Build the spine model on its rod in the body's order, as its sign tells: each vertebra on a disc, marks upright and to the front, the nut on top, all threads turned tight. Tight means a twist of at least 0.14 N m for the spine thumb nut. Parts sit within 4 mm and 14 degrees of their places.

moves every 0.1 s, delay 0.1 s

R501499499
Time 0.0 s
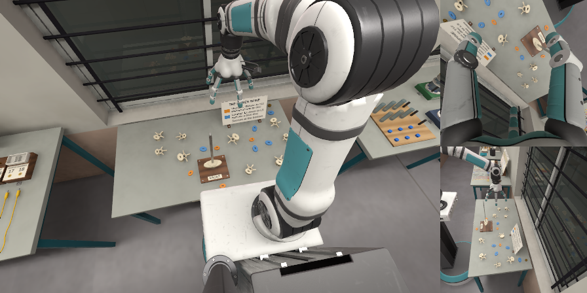C561 R509628385500600500401500484158t500410647i585472647m553573647r447573647l415472647e535528294

Ri502499499l498499499
Ri510497495l490497495
Ri519494489l481494489
Ri518494489l482494489
Ri516495489l484495489
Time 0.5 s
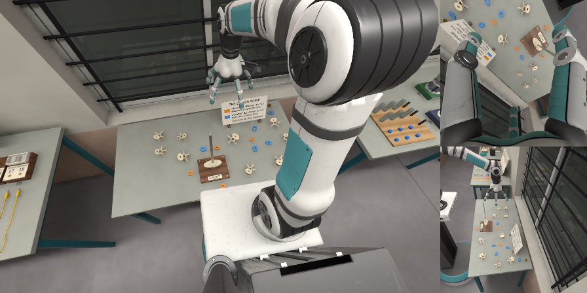C561 R509628385500600500401500484158t500410647i601467638m553573647r447573647l399467638e535528294

Ri512496491l488496491
hold
hold
R503500499
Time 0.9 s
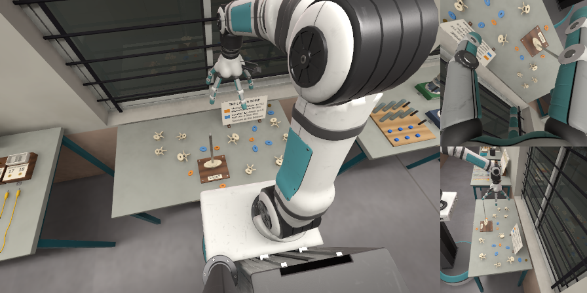C561 R509628385500600500401500484158t500410647i612463629m553573647r447573647l388463629e535528294

R510507504500499500500t500504500m498497500r502497500
R518515510500497500500t500507500m496494500r504494500
R526522516500495500500t500510500m494492500r506492500
R532528520500494500500t500510500m494492500r506492500
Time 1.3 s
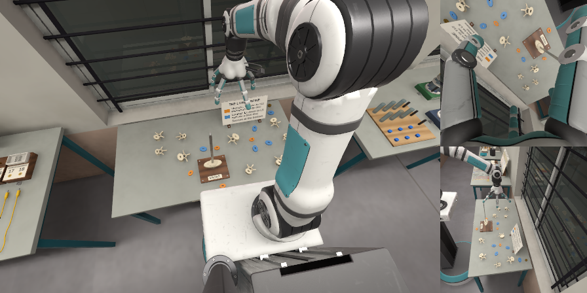C561 R516635390500600500402500480149t500417647i613463629m548567647r452567647l387463629e536529299

R537533522501494500500t500509500m494492500r506492500
R539534524501493500500t500507500m494492500r506492500
R539535524500493500500t500505500m494491500r506491500
R539535524500493500500t500505500m494491500r506491500
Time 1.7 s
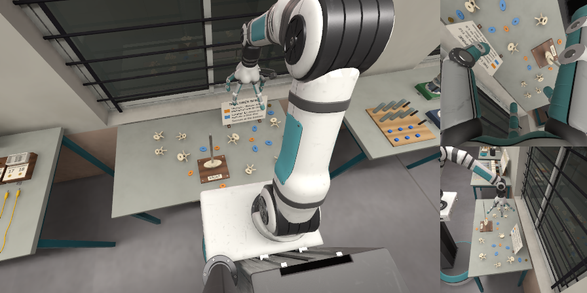C561 R532650400500600499405500470126t500428647i613463629m541557647r459557647l387463629e539536313

R536533522501494500500t500506500m494491500r506491500
R532529519501494500500t500507500m493491500r507491500
R526522516501495500500t500508500m493491500r507491500
R519516511501497499500t500508500m493491500r507491500
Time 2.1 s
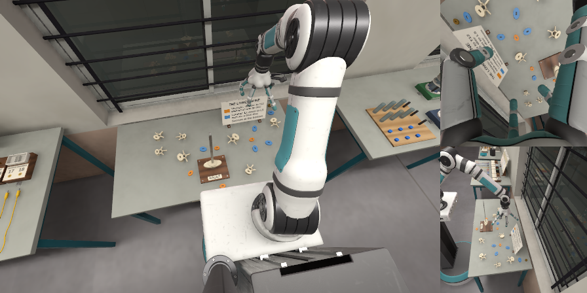C561 R545663409499600499408499461103t500436647i613463629m533546647r467546647l387463629e544544325

R511508505t500508500m493491500r507491500
Rt500508500m493491497r507491497
Rt500509500m493490493r507490493
R500499499t500510499m493490489r507490489
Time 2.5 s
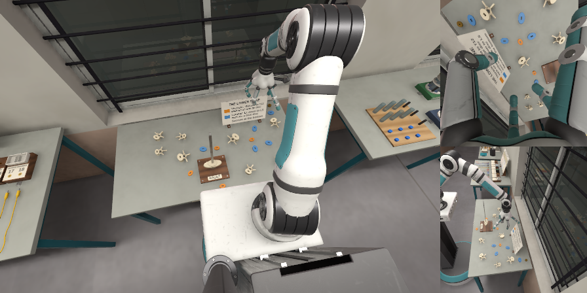C561 R548665411500600500408500460076t500446647i613463629m525534644r475534644l387463629e545545326

Rt500510499
Rt500511495m498497494r502497494
Rt500511492m498497496r502497496
R501498498t500511489
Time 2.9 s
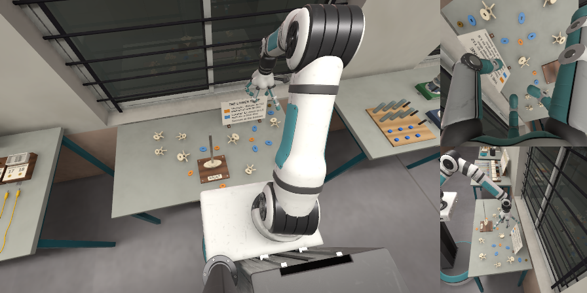C561 R548666411500600500408500460055t500460642i613463629m520527634r480527634l387463629e544545326

Rt500508494
Rt500507499i498501502m496494496r504494496l502501502
Rt500499500i500500499m500500499r500500499l500500499
Rt500500497i500500499l500500499
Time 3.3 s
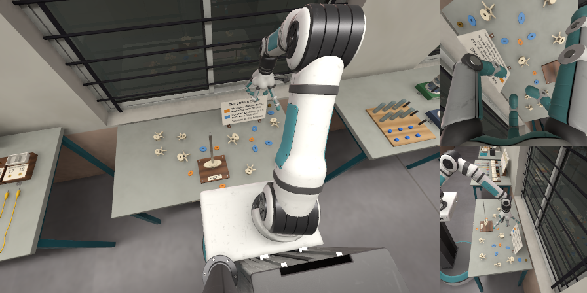C561 R548665411500600500408500460043t500469637i611464630m517523631r483523631l389464630e545545326

R500499499t500499497i501500499l499500499 B501496501
B505485504
Rt500500499 B511470508
B515458510
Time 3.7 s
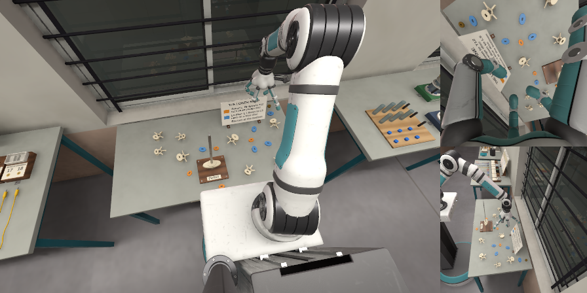C561 R549665411501600500408501460048t500468634i613464629m519525632r481525632l387464629e547545328

R505501501500500501500 B517453511
B516456511
R498498498 B512465509
B507480506
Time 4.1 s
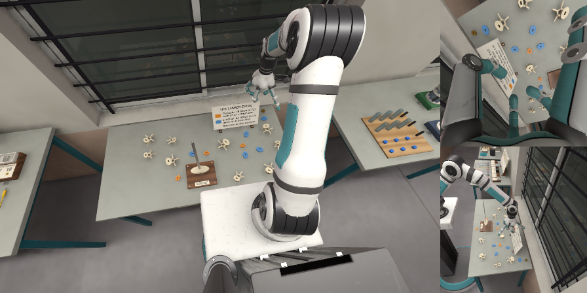C561 R547666410500600500408500460048t500468633i613464629m519525632r481525632l387464629e543545325

hold
hold
hold
hold
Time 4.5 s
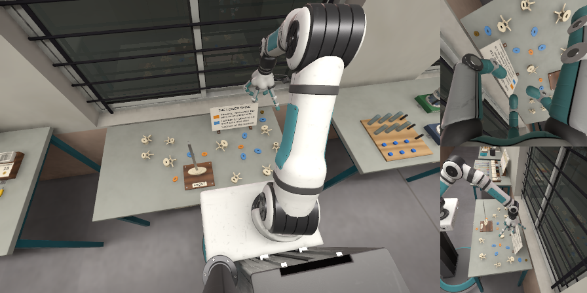C561 R548665411500600500408500460048t500468633i613464629m519525632r481525632l387464629e545545326

hold
hold
hold
hold
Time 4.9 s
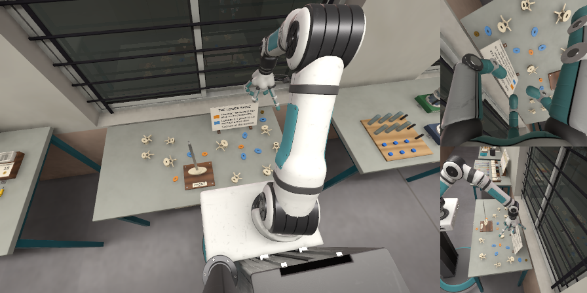C561 R548665411500600500408500460048t500468633i613464629m519525632r481525632l387464629e544545326

hold
R501503499e500505501
R501511499e500512501
R500519499e500519501
R500523499e500523502
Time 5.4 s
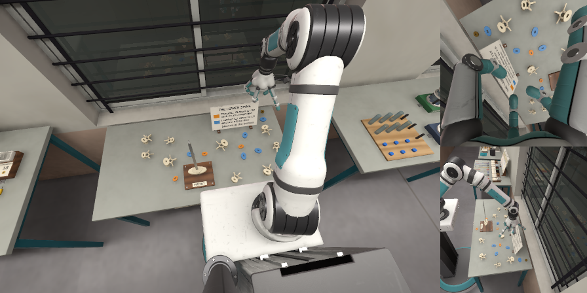C561 R548666411500600500408500460048t500468633i613464629m519525632r481525632l387464629e545546327

R501525499e500524503
R501522499e500522502
R501518499e500520500
R500518499e500520500
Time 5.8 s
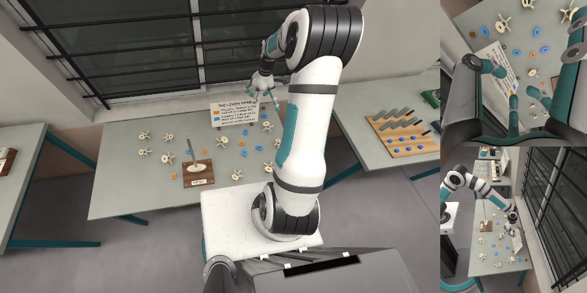C561 R548667411500600500408500460048t500468633i613464629m519525632r481525632l387464629e545547327

R500517499e500520500
R500511499e500516498
hold
R501498499
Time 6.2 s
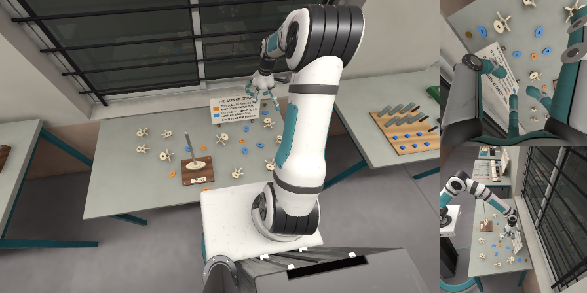C561 R548665411500600500408500460048t500468633i613464629m519525632r481525632l387464629e545545326

hold
hold
hold
R509504508
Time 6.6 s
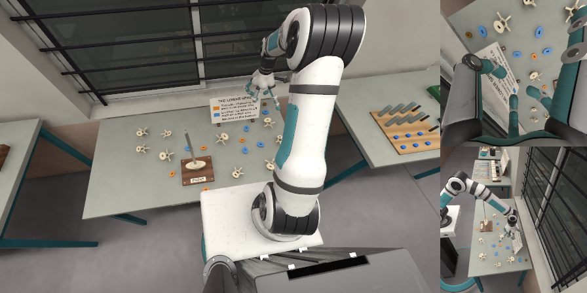C561 R548665411500600500408500460048t500468633i613464629m519525632r481525632l387464629e545545326

R519508519
R529512529
R535514535
R539516538500501501500
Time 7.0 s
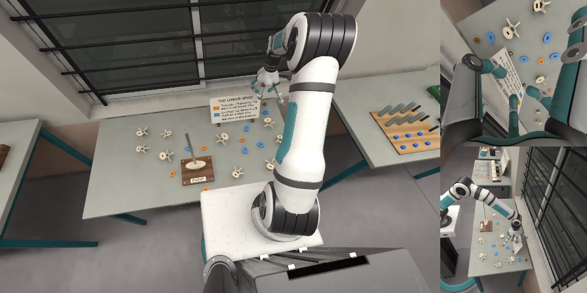C561 R559670423500600500408500460048t500468633i613464629m519525632r481525632l387464629e550555336

R541518540
R542521538
R539525534
R530532525501499499500
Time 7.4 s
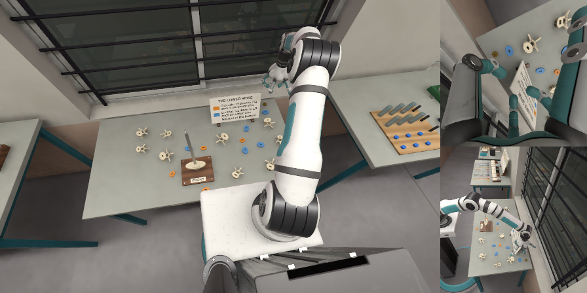C561 R577680439499600499408498461048t500468633i613464629m519525632r481525632l387464629e558577348

R519538515
R508539505501499499500
R501538499
R497537497
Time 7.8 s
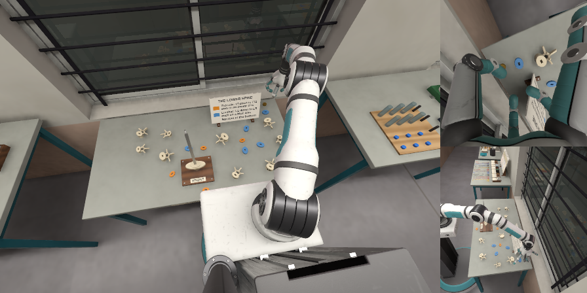C561 R582697443500600499408499460048t500468633i613464629m519525632r481525632l387464629e561592353

R495537495
R493537494
R491536494
R489531495
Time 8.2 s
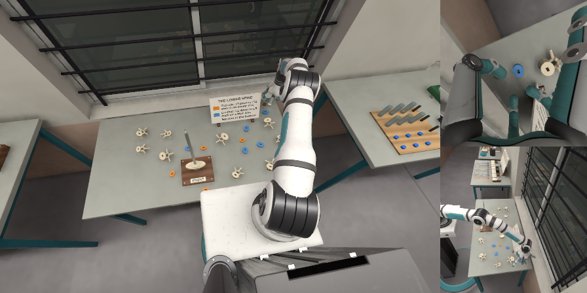C561 R579714441500600499408499460048t500468633i613464629m519525632r481525632l387464629e561601355

R489525496
R494513498
R498503499
R500499499
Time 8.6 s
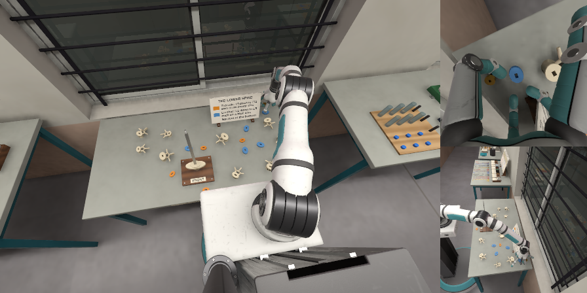C561 R576721441500600500408500460048t500468633i613464629m519525632r481525632l387464629e559605355

hold
R500500499
R497506498500497500500
R495513497501494500500
R494519497501493500500
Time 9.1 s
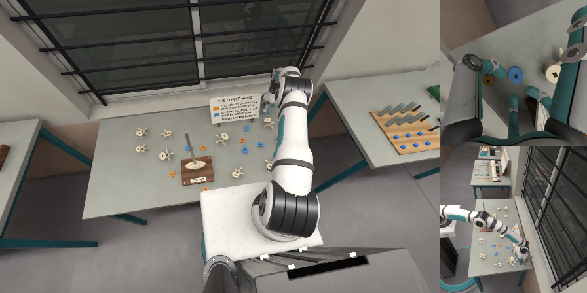C561 R575724440500600500410500456048t500468633i613464629m519525632r481525632l387464629e559607355

R495521498500494500500
R497520498
R499515499
R500508499
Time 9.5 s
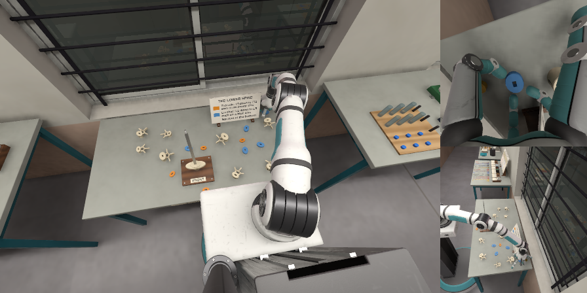C561 R574733440500600500413500451048t500468633i613464629m519525632r481525632l387464629e558614356

hold
Rm500500501r500500501
hold
Rt500500501m499499501r501499501
Rt500504501m497496501r503496501
Rt500508500m495494500r505494500
Rt500510500m494492500r506492500
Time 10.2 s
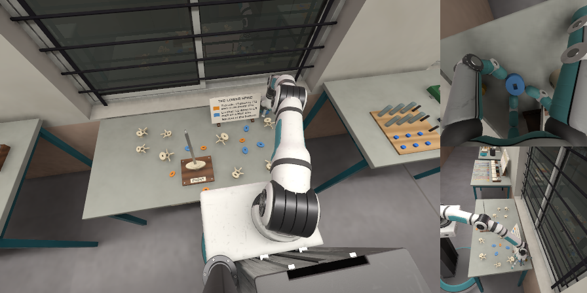C561 R574733440500600500413500451042t500471633i613464629m517523632r483523633l387464629e558615356

Rm494491500r506491500
Rt500501499i499500501m499499499r500499499l501500501
Rt500503497i494502505m499498497r501498497l506502505
Rt500503496
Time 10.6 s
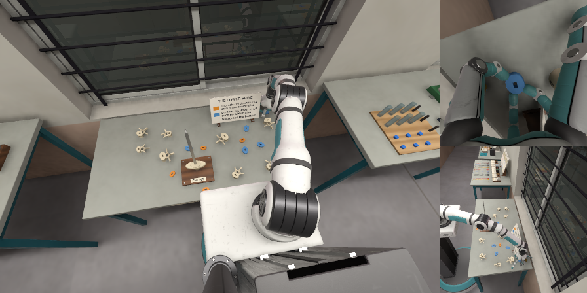C561 R574733441500600500413500451036t500474634i612464630m515520633r485520634l388464630e558615356

Ri494502505r502499498l506502505
Ri494502505l506502505
Rt500503499l506502505
R500499498i494502505l506502504
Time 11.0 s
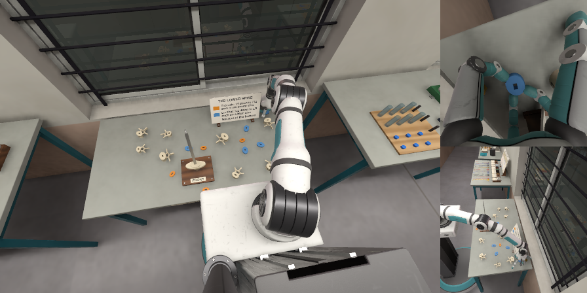C561 R574733440500600500413500451036t500474632i608465634m515521632r485521632l394466635e558615356

R502488498
R505474499i494502505m498498499l506502504
R510464501i494502504m498499499r501499499l507502504
R514462503t500502499i498501502
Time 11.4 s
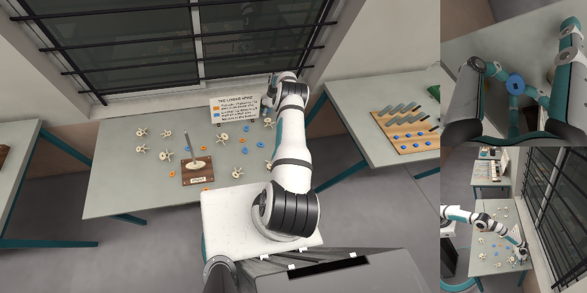C561 R576726440500600500413500451036t500474632i602467638m516521632r485521632l400468639e559607355

R515462505i500500499m499499499r501499500l502500501
R514461507i501499499l499499500
R511460505i501499499l498499499
R507460502i499500501
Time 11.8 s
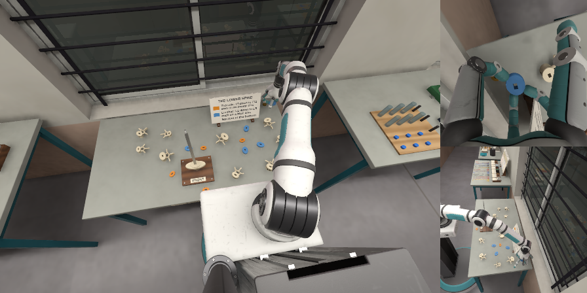C561 R582709443500600500413500451037t500474632i601467639m516522632r484521633l402468640e562599354

R504459500
R501459498i499500500
R494461493i501500499l499500500
R486464487
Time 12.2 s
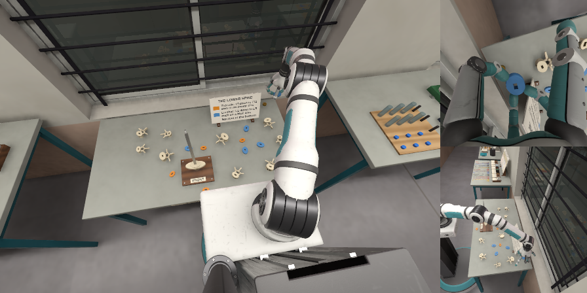C561 R583692443500600500413500451037t500474632i600467640m516522632r485521633l401468640e561586351

R477468479500499500500i499500500r502499499
R470472474
R466474470
R465475468m498498499l500500499
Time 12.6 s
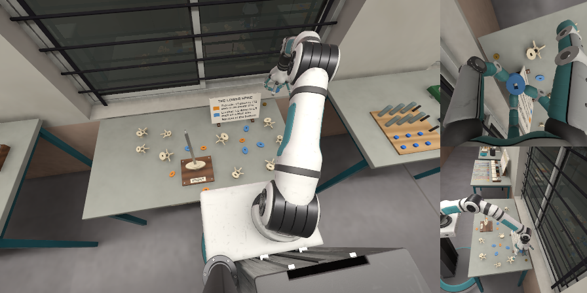C561 R572679434500600501413500450037t500474632i599467639m516522632r485522633l400468640e555566343

R463476467499499500500i499501501
R462476467t500503498i497501502m497497498r502497498l502501501
R461477466i496502503l504501502
R460477465500499500500l504501503
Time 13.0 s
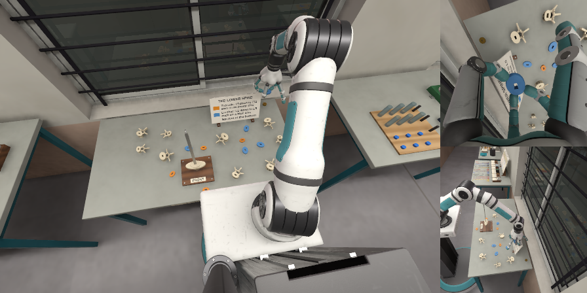C561 R556668420500600501414501450037t500474632i597468641m516521632r485521632l402468640e547550331

R459476463i497501502l504501502
R458476463m498497499
R458477462499499501500l502501501
R457477462
